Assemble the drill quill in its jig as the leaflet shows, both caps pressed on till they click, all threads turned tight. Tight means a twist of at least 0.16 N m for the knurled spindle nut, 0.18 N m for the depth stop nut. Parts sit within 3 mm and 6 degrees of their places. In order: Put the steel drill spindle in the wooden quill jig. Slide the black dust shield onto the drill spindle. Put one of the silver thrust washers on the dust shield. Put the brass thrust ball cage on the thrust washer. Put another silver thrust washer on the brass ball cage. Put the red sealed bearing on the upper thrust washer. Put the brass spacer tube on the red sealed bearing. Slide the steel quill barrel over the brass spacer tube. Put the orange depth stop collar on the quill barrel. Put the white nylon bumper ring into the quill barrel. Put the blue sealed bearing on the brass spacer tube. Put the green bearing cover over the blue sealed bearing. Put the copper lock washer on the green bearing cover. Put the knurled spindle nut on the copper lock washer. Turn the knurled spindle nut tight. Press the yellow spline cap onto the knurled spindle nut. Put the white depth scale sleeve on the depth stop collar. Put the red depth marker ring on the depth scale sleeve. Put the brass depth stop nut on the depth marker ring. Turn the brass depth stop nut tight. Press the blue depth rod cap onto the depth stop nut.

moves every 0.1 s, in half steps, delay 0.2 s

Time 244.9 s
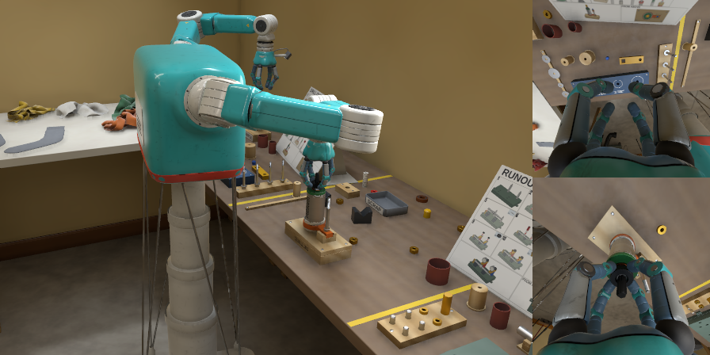C522 R538647600500600500541500409026t500481623i520500623m500520623r481500623e549585530 L499612740499600500590501456032t500523624i523500623m500477623r478500623e431563766

R499500498498600501500
R499500498498604501500
R497500499498606501500
R497500499500606500500
R497500499501604502500
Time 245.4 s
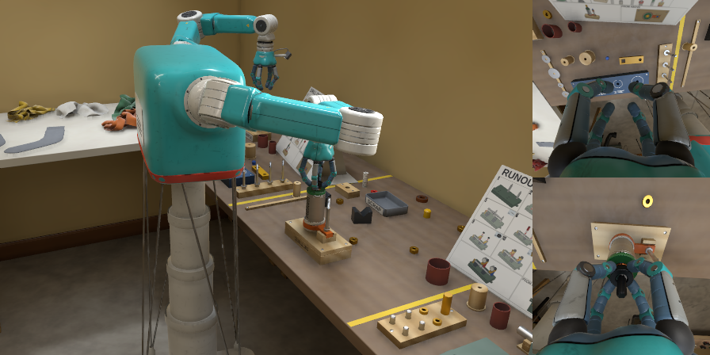C522 R538647600500600500464500407026t500481623i520500623m500520623r481500622e549586530 L499612740499600500590501456032t500523624i523500623m500477623r478500623e431563766

R497500499501604502500
R497500499499606503500e499506503
R497500499498606501500
R497500499498604501500
R497498499501604502500
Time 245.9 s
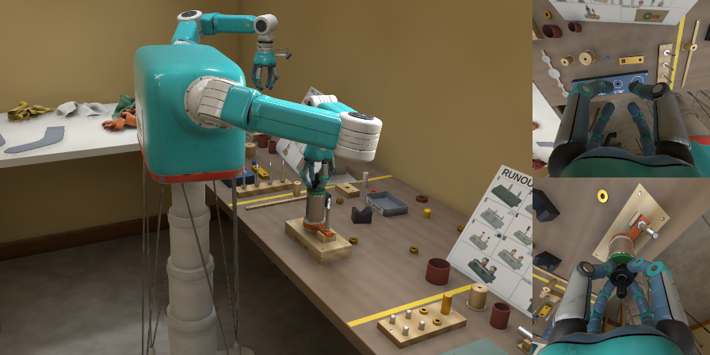C522 R538647600500600500403500476026t500481623i520500623m500520623r481500622e549589529 L499612740499600500590501456032t500523624i523500623m500477623r478500623e431563766

R497498499501606502500
R496500500500604500500
R496500500500604500500
R497498499501596502500
R498498501501560502500
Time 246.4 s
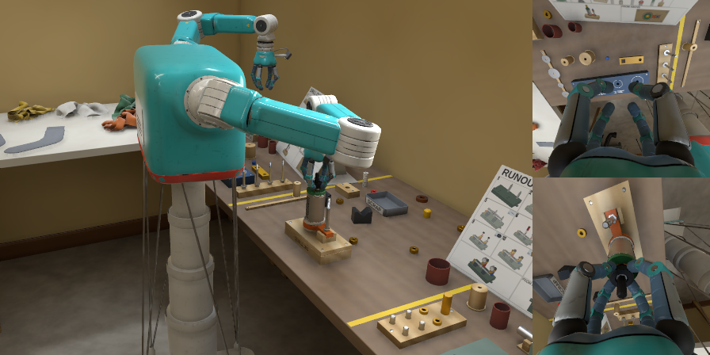C522 R538647600501600500424501565026t500481623i520500623m500520623r481500622e548592529 L499612740499600500590501456032t500523624i523500623m500477623r478500623e431563766

R496500502501524502500
R496498502500504500500t500511495i485501494m501484493r514501494
Rt500513494i484501492m501483492r516501492
R498498501500500500500i484501492m501483492r516501492
Ri483501492r516501492
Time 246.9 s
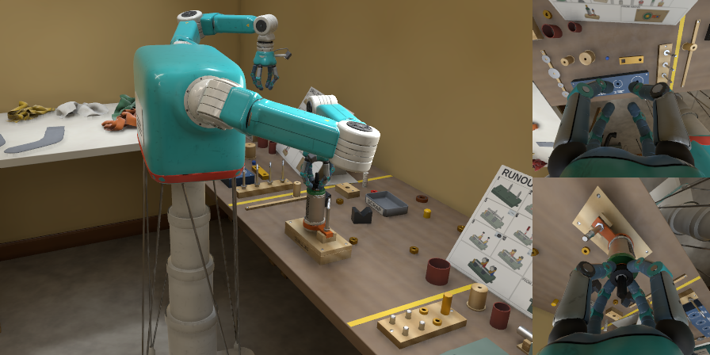C522 R538647600501600500454500589026t500481623i520500623m500520623r481500623e548594529 L499612740499600500590501456032t500523624i523500623m500477623r478500623e431563766

Ri484501493m501483492r516501493
hold
Rt500511495i486501494m501485493r514501494
R498498501500494500500t500505499i494500498m500494498r506500498
R498500501500486500500t500499500i501500500m500501500r499500500
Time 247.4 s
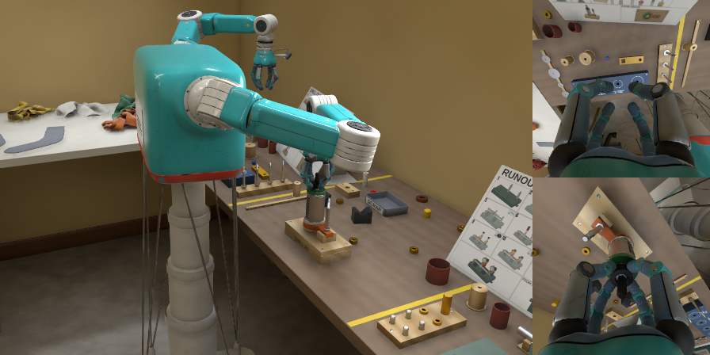C522 R538647600500600500454500589026t500481623i520500623m500520623r481500623e548594529 L499612740499600500590501456032t500523624i523500623m500477623r478500623e431563766

R496500502500452500500t500498500i502500500m500502500r498500500
R498500501500414500500t500497500i503500500m500503500r497500500
R497498499502392499500t500497500i504500500m500504500r497500500
R497496499502390499500t500495499i504500500r496500500
R497496499500390500500t500496499r497500500
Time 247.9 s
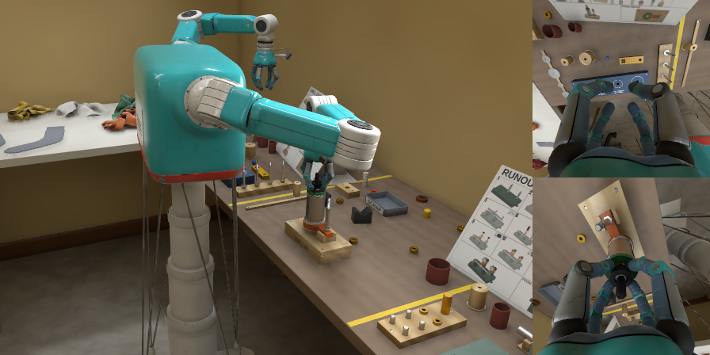C522 R538647600500600500420500560032t500478624i523500623m500523623r478500623e548594529 L499612740499600500590501456032t500523624i523500623m500477623r478500623e431563766

R500498500499388498500t500498499
R500498500501388497500e503482501
R500496500502388499500
R499496498500390500500
R499498498500388500500
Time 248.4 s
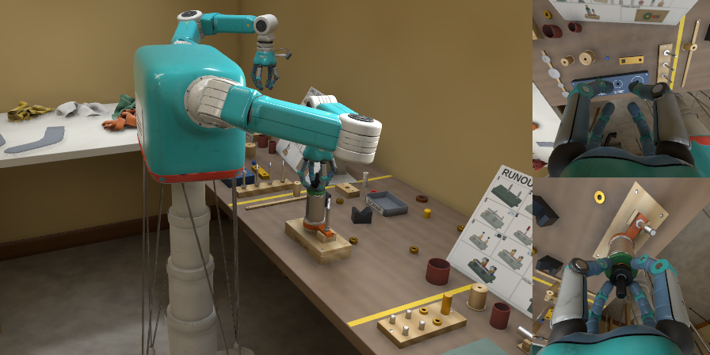C522 R538647600500600500407500463039t500474623i526500623m500526623r474500623e548590529 L499612740499600500590501456032t500523624i523500623m500477623r478500623e431563766

R498498501502388499500
R498498501502388499500
R497498499501388497500
R499496498499388498500
R499496498500390500500e503480501
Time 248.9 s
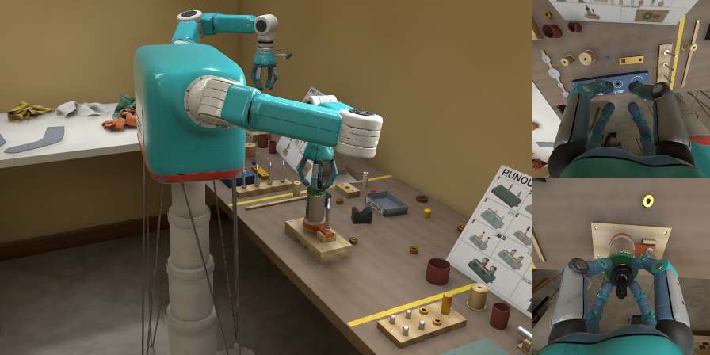C522 R538647600500600500484500401039t500474623i526500623m500526623r474500623e549587530 L499612740499600500590501456032t500523624i523500623m500477623r478500623e431563766

R500498500500390500500
R498498501502388499500
R498496501502388499500
R499496498500388500500
R499498498499388498500
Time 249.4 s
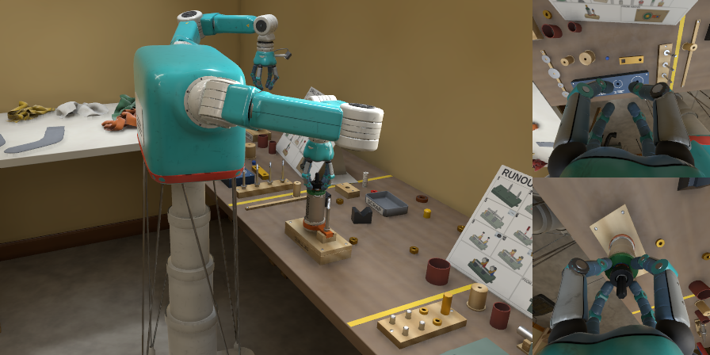C522 R537647600500600500576500435039t500474623i526500623m500526623r474500623e549584530 L499612740499600500590501456032t500523624i523500623m500477623r478500623e431563766

R497498499502388499500
R497498499502388499500
R500498500500388500500e502488504
R500498500499388498500
R498498501499388498500
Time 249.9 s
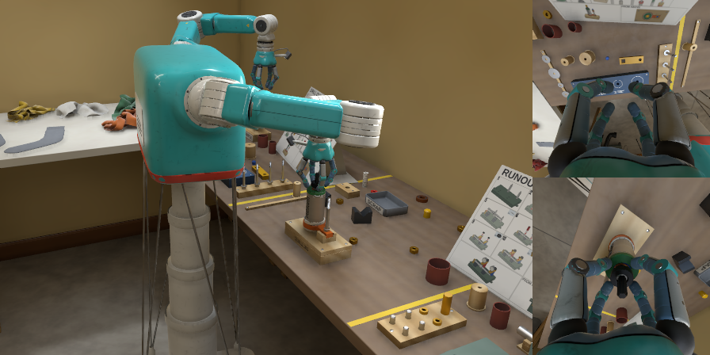C522 R537647600500600500595500532039t500474623i526500623m500526623r474500623e549582530 L499612740499600500590501456032t500523624i523500623m500477623r478500623e431563766

R497498499500390500500
R497496499500390500500
R499496498502392499500
R498498501502424499500
R498498501500468500500
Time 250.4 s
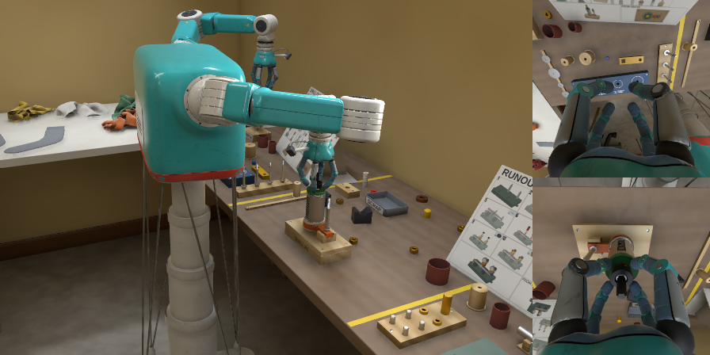C522 R538647600500600500531500595039t500474623i526500623m500526623r474500623e550580531 L499612740499600500590501456032t500523624i523500623m500477623r478500623e431563766

hold
hold
R499498498500506500500t500502500i497500500m500497500r503500500
R499498498500518500500t500504500i495500500m500495500r505500500e501492502
R500496500500554500500t500504500i495500500m500495500r505500500
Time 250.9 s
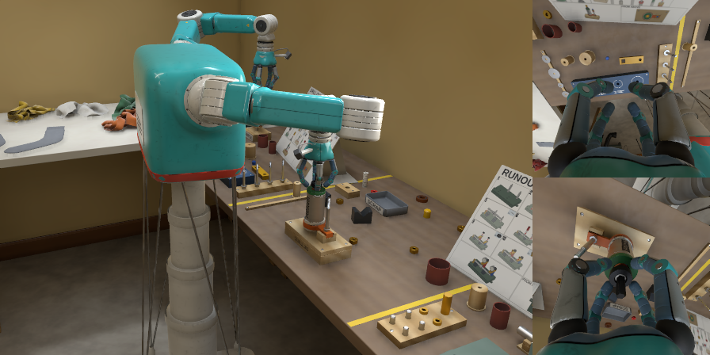C522 R537647600500600500498500600039t500474623i526500623m500526623r474500623e550579531 L499612740499600500590501456032t500523624i523500623m500477623r478500623e431563766

R498496501500590500500t500504500i495500500m500495500r505500500 L498496501
R497498499500608500500t500504500i494500500m500495500r505500500
R497498499500612500500t500499501i494500500m500499500r501500500
R497498499501612502500t500501499i496500498m500495498r505500498
R499498498499612503500t500506497i491500495m500489495r511500495
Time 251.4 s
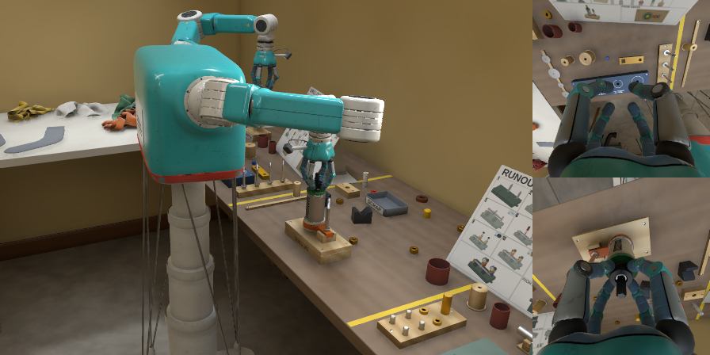C522 R538647600500600500562500579029t500479623i520500624m500521624r479500624e550580531 L499612740499600500590501456032t500523624i523500623m500477623r478500623e431563766

R499498498498612501500t500508496i488500493m500486493r514500493
R497498499500612500500t500508496i486500493m500485493r515500493
R497496499500612500500t500509497i484500493m500484493r516500493e499504498
R497496499500612500500t500510496i483500492m500483492r517500492
R497496499500612500500
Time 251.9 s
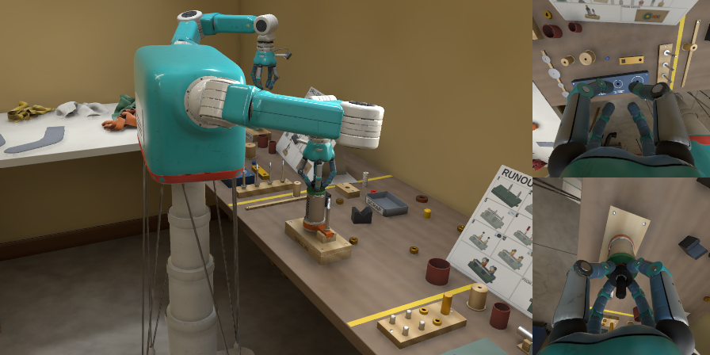C522 R538647600500600500599500488026t500480622i519500623m500520623r480500623e549583530 L499612740499600500590501456032t500523624i523500623m500477623r478500623e431563766

R497496499501610502500
R497496499501610502500
R497496499498612501500
R497496499498612501500e500506500
R497496499500612500500
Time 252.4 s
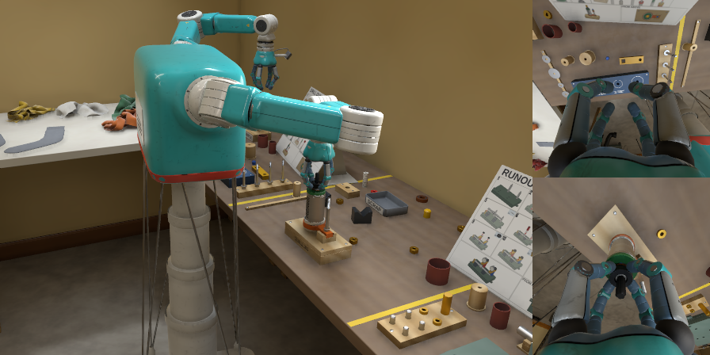C522 R538647600500600500541500409026t500480622i519500623m500520623r480500623e549585530 L499612740499600500590501456032t500523624i523500623m500477623r478500623e431563766

R497496499500612500500
R497496499500612500500t500508496i486500493m501485493r515500493
R497496499500610500500t500509496i484500493m501484493r516500493
R498496501500612500500t500508496i486500493m501485493r515500493e500504500
R498496501499612503500t500506497i488500495m501488495r512500495
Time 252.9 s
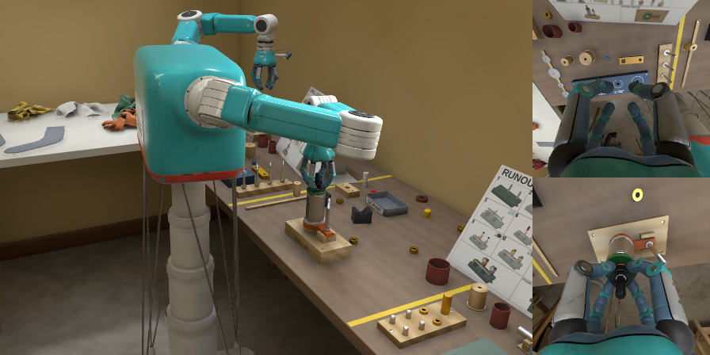C522 R538647600500600500443500418026t500480622i519500623m500519623r480500623e549588529 L499612740499600500590501456032t500523624i523500623m500477623r478500623e431563766

R498496501501612502500m501488495
R498496501500610500500m501488495
R498496501500612500500m501488495
R498496501498612501500
R498496501499612503500
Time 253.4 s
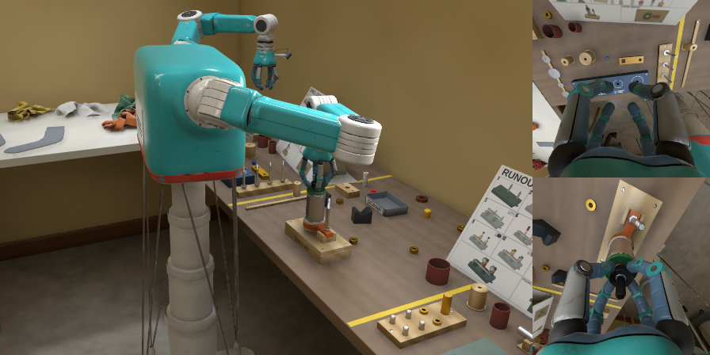C522 R538647600500600500400500505026t500480622i519500623m500520623r480500623e548591529 L499612740499600500590501456032t500523624i523500623m500477623r478500623e431563766

R498496501501612502500t500507497m501487494r513500494
R498496501500604500500m501488495r512500495e499504498
R498496501500566500500
hold
R500496500500504500500
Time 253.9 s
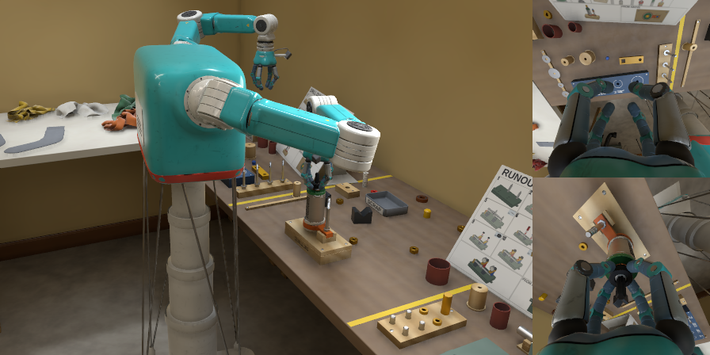C522 R537647600500600500448500586026t500480622i519500623m500520623r480500623e548594529 L499612740499600500590501456032t500523624i523500623m500477623r478500623e431563766

Rm501488495
Rt500505498i491500496m501491496r509500496
R498496501500494500500t500502500i497500499m500497499r503500499
R498496501500482500500t500499500i501500500m500501500r499500500
R498496501500446500500t500498500i502500500m500502500r498500500
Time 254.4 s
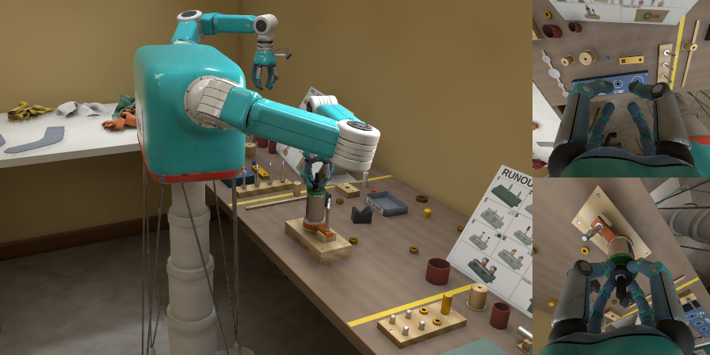C522 R538647600500600500452500588027t500480622i520500623m500520623r480500623e548594529 L499612740499600500590501456032t500523624i523500623m500477623r478500623e431563766

R499496498500410500500t500497500i503500500m500503500r497500500
R499498498501392497500t500497500i503500500m500504500r497500500
R499498498501390497500m500503500
R497498499500390500500t500499500i503500500m500503500r497500500
R497498499500388500500t500499500
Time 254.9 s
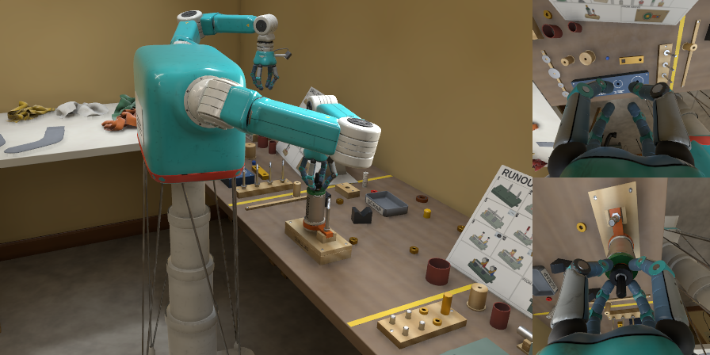C522 R538647600500600500407500538035t500476623i523500623m500524623r476500623e548592529 L499612740499600500590501456032t500523624i523500623m500477623r478500623e431563766

R500498500502388499500
R500498500501388497500e503484501
R497498499501388497500
R497496499500390500500
R497496499500390500500
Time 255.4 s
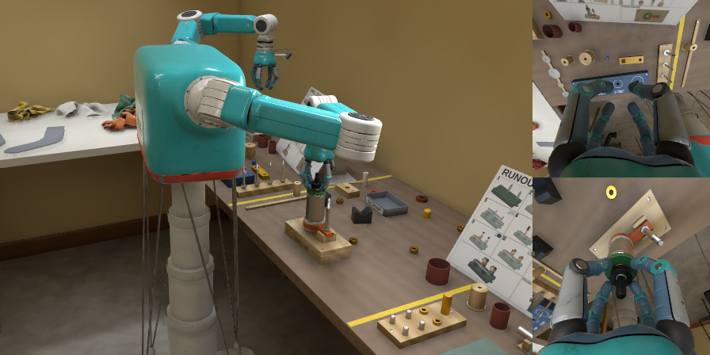C522 R538647600500600500420500440038t500474623i526500623m500526623r474500623e549589529 L499612740499600500590501456032t500523624i523500623m500477623r478500623e431563766

R500498500502390499500
R500498500502388499500
R499498498499388498500e503484501
R497498499499390498500
R498498501502390499500
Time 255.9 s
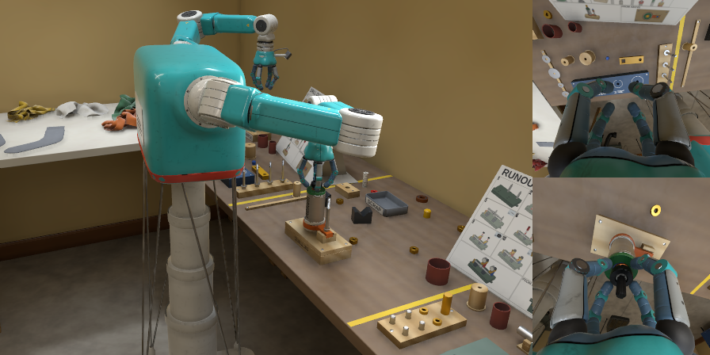C522 R538647600500600500499500400038t500474623i526500623m500526623r474500623e549587529 L499612740499600500590501456032t500523624i523500623m500477623r478500623e431563766

R498496501502390499500
R499496498500388500500
R499498498500388500500
R500498500500390500500
R498498501501388497500e502488504
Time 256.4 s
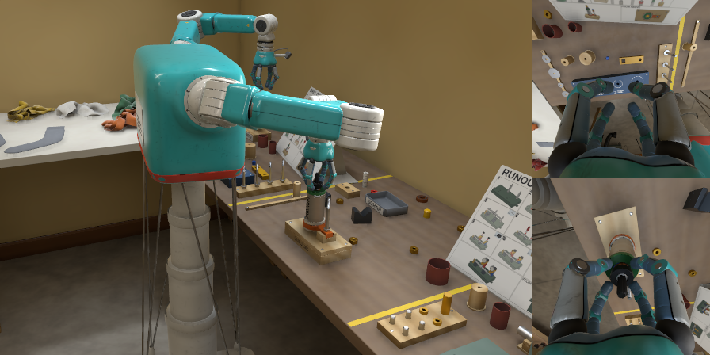C522 R537647600500600500590500456038t500474623i526500623m500526623r474500623e549584530 L499612740499600500590501456032t500523624i523500623m500477623r478500623e431563766

R498498501501388497500
R497498499500390500500
R499498498500390500500
R500496500502388499500
R498496501502388499500
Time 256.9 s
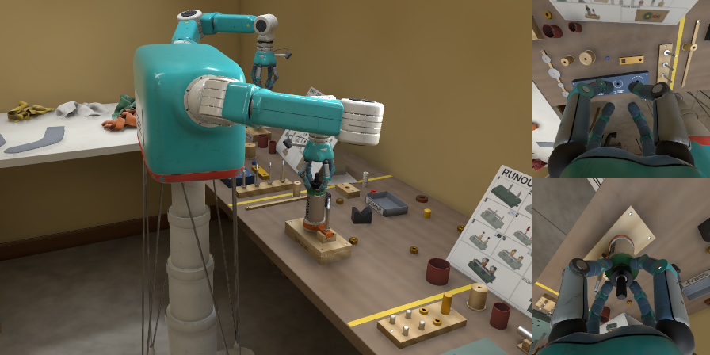C522 R537647600500600500584500554038t500474623i526500623m500526623r474500623e550581531 L499612740499600500590501456032t500523624i523500623m500477623r478500623e431563766

R497498499499388498500e502484505
R497498499499398498500
R500496500500434500500
hold
R499498498500496500500
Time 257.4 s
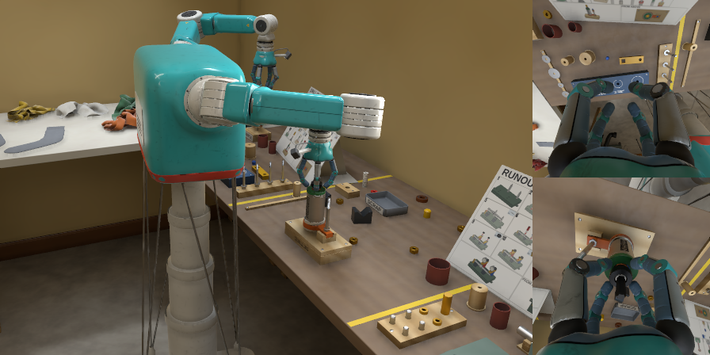C522 R537647600500600500503500600038t500474623i526500623m500526623r474500623e550578531 L499612740499600500590501455032t500523624i523500623m500477623r478500623e431563766

hold
Rt500503501i495500500m500495500r505500500
R498498501500506500500t500504501i494500500m500494500r506500500
R498498501500518500500t500505500i494500500m500494500r506500500
R498498501500554500500t500506500i494500500m500494500r506500500
R497498499500590500500t500506499i494500499m500496499r501500499
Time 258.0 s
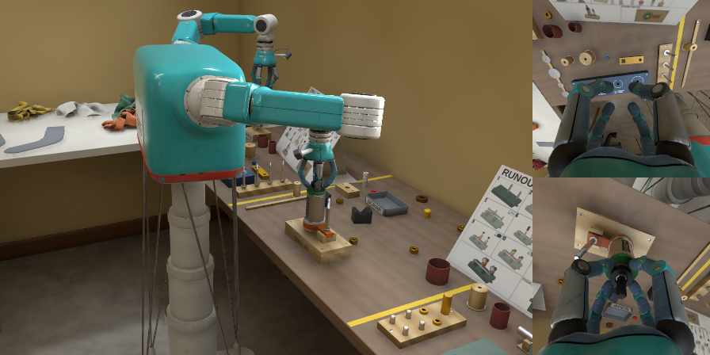C522 R538647600500600500500500600033t500476624i523500624m500523624r477500624e550578531 L499612740499600500590501456032t500523624i523500623m500477623r478500623e431563766

R497498499500608500500t500505498i493500497m500493497r507500497
R499498498500610500500t500508495i487500493m500487493r514500493
R500498500501612502500t500512494i482500491m500481490r519500491
R499498498499612503500i483500491m500482491e499506498
R497496499498610501500t500511495r517500492
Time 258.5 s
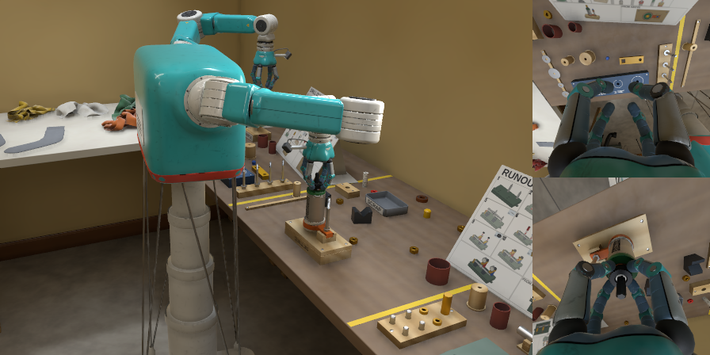C522 R538647600500600500570500572027t500480623i520500623m500520624r479500623e550581531 L499612740499600500590501456032t500523624i523500623m500477623r478500623e431563766

R497496499500610500500
R497496499500612500500m500483492
R497496499500612500500
R497496499500610500500e500502500
R497496499500612500500
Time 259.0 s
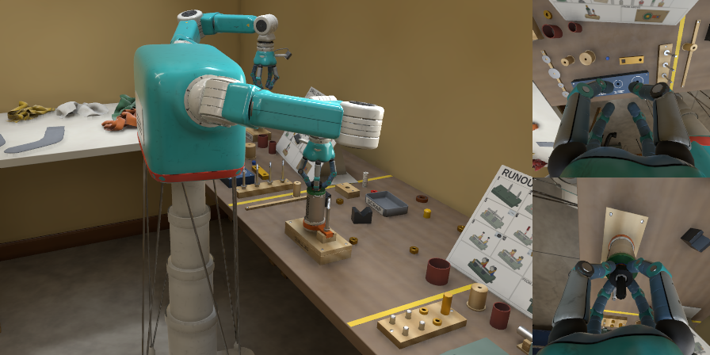C522 R538647600500600500597500477026t500480623i519500623m500520623r480500623e549583530 L499612740499600500590501456032t500523624i523500623m500477623r478500623e431563766

R497496499499612503500
R497496499501612502500
R497496499500610500500
R497496499500612500500
R497496499498612501500
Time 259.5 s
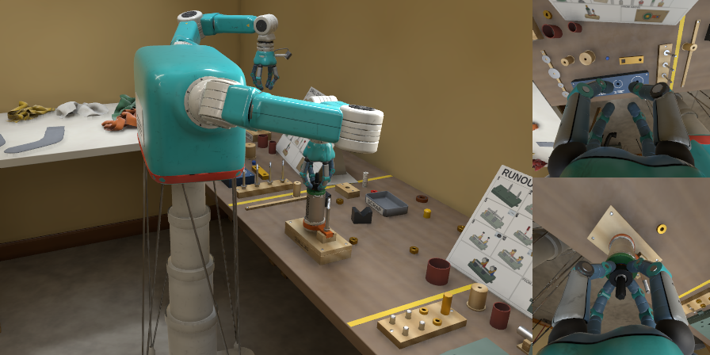C522 R538647600500600500531500405026t500480623i519500623m500520623r480500623e549585530 L499612740499600500590501456032t500523624i523500623m500477623r478500623e431563766

R497496499498612501500
R497496499500610500500
R497496499500610500500e498506496
R498496501501612502500
R498496501501612502500
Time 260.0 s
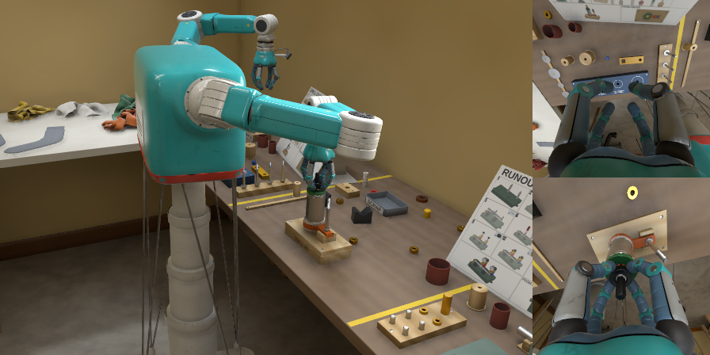C522 R538647600500600500435500424026t500480623i519500623m500520623r480500623e549589529 L499612740499600500590501456032t500523624i523500623m500477623r478500623e431563766

R498496501500610500500
R498496501498612501500
R498496501498612501500
R498496501500612500500e499506498
R498496501500610500500
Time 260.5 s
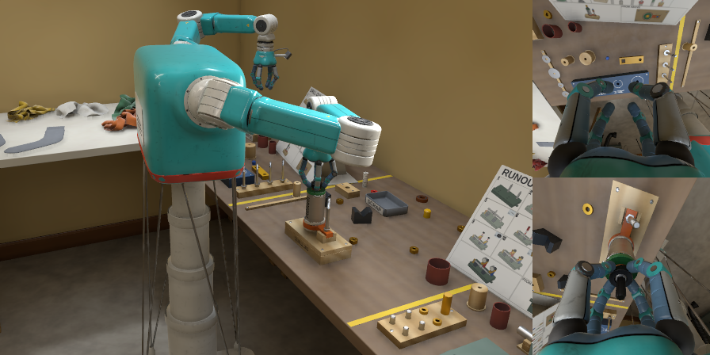C522 R538647600500600500401500516026t500480623i519500623m500520623r480500623e548592529 L499612740499600500590501456032t500523624i523500623m500477623r478500623e431563766

R498496501500604500500
R498496501500566500500
hold
R500496500500504500500
hold
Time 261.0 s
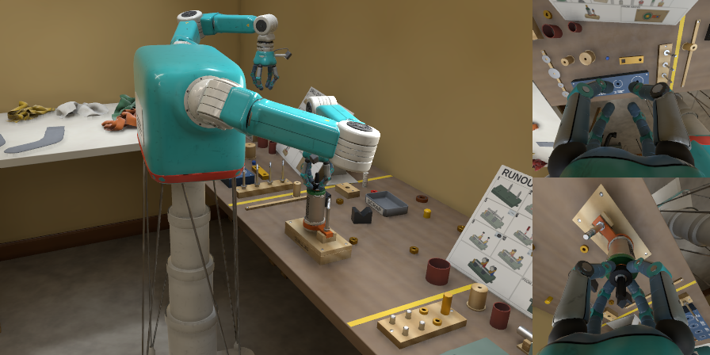C522 R538647600500600500450500587026t500480623i519500623m500520623r480500623e548595529 L499612740499600500590501456032t500523624i523500623m500477623r478500623e431563766

Rt500508496i487501494m500487494r513501494
R498496501500494500500t500503499i495500499m500495499r504500499
R498496501500482500500t500499500i501500500m500501500r499500500
R497496499500446500500t500498500i502500500m500502500r498500500
R499496498500410500500t500497500i503500500m500503500r497500500
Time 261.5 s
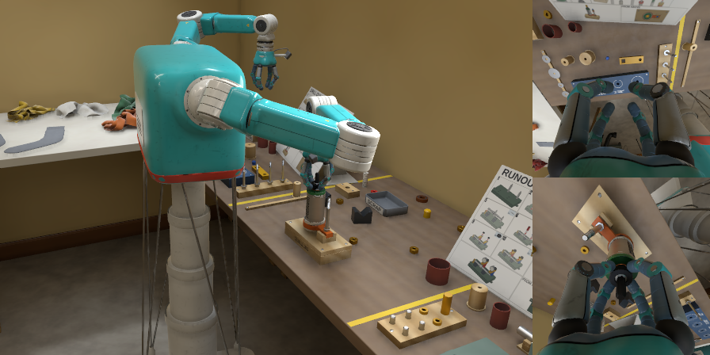C522 R538647600500600500451500587027t500480623i520500623m500520623r480500623e548595529 L499612740499600500590501456032t500523624i523500623m500477623r478500623e431563766

R499498498502392499500t500496500i504500500m500504500r496500500
R498498501502390499500i504500500m500504500r496500500
R497498499499388498500
R499498498499388498500r499500500e503482503
R500498500502390499500
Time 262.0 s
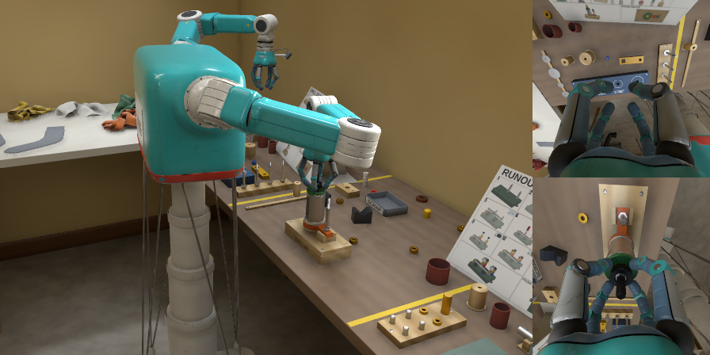C522 R537647600500600500402500518037t500474623i525500624m500525624r475500623e548592529 L499612740499600500590501456032t500523624i523500623m500477623r478500623e431563766

R498496501502390499500
R497496499500388500500
R497498499499388498500
R500498500502388499500
R500498500502390499500e502482499
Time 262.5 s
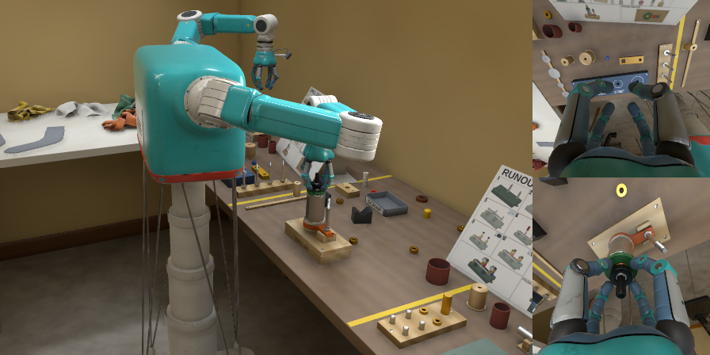C522 R537647600500600500434500425038t500474623i526500624m500526624r474500623e549589529 L499612740499600500590501456032t500523624i523500623m500477623r478500623e431563766

R499498498500390500500
R497496499499388498500
R497498499501388497500
R499498498502390499500
R500498500500390500500
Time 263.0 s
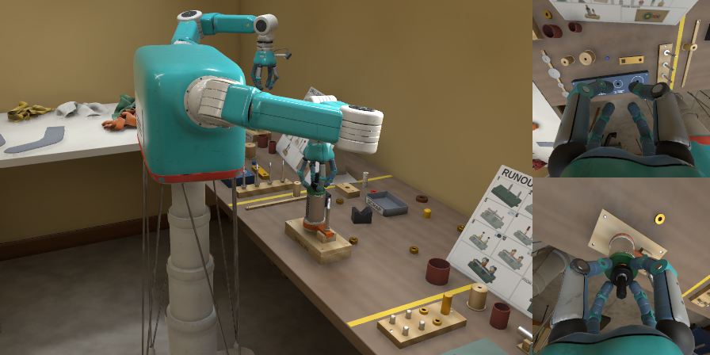C522 R537647600500600500520500402038t500474623i526500624m500526624r474500623e549585530 L499612740499600500590501456032t500523624i523500623m500477623r478500623e431563766

R498496501500388500500
R498498501500388500500
R499498498502390499500e500486500
R499498498502390499500
R498496501501388497500
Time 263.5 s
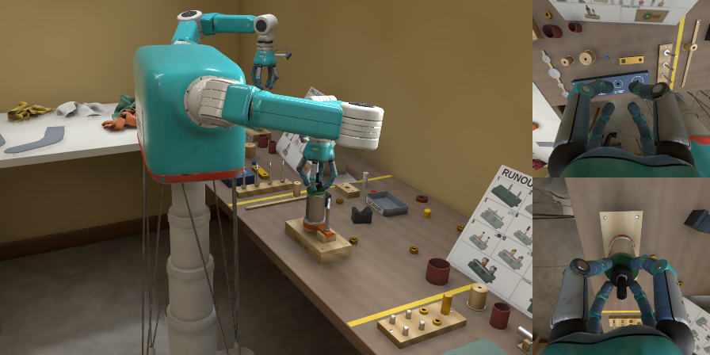C522 R537647600500600500597500476038t500474623i526500624m500526624r474500623e549583530 L499612740499600500590501456032t500523624i523500623m500477623r478500623e431563766

R498498501499388498500
R498498501500390500500
R499498498500388500500
R499496498500388500500
R497496499500388500500e502486504
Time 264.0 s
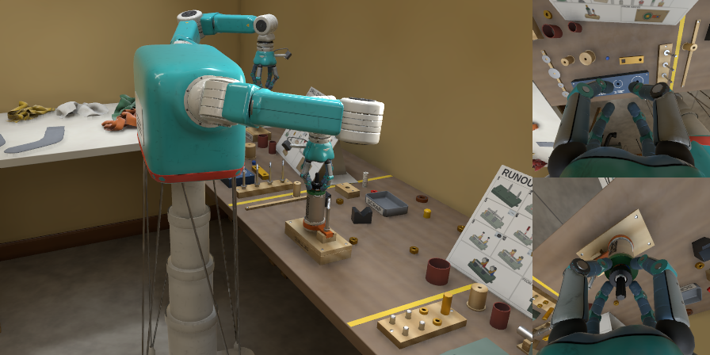C522 R537647600500600500571500570038t500474623i526500624m500526624r474500623e550581531 L499612740499600500590501456032t500523624i523500623m500477623r478500623e431563766

R498498501502396499500
R500498500502436499500
R499498498500476500500
hold
hold
